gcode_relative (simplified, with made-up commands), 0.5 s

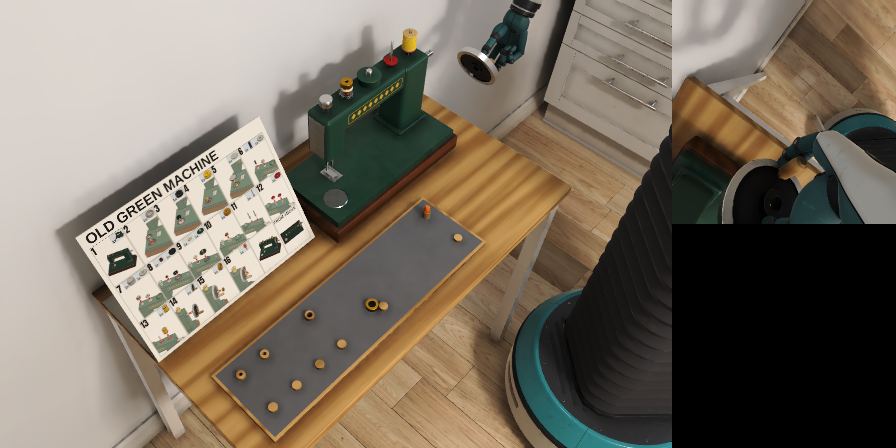R 429 -463 154, 65 65 -39, -28 -28 -92, 54, tips 14 14 124, 24 83 125, 6 83 125, -10 43 56, -22 42 51. Base. Camera 796 826 1222, -1 -61 -80, -100 1 0

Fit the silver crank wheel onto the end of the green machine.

G91 G1 X42.0 Y21.5 Z27.3 A11.0 B-10.8 C-1.7 S38.9
